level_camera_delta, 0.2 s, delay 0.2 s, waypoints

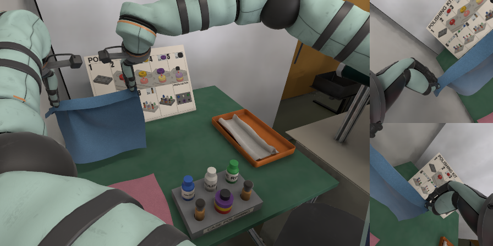R -146 263 538, 0 100 0, -44 0 90, 0, tips 15 37 102, 18 49 105, 3 44 105. L -321 262 463, -5 100 0, 48 2 -88, 0, tips 13 -28 104, 16 -40 103, 5 -37 105. Base. Camera 532, 0 58 82, 100 0 0

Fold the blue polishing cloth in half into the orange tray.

R500500500500500500500t500512495i499489496m500496498 L499501500500501501500t502483494i501505498m499506497 B500501478
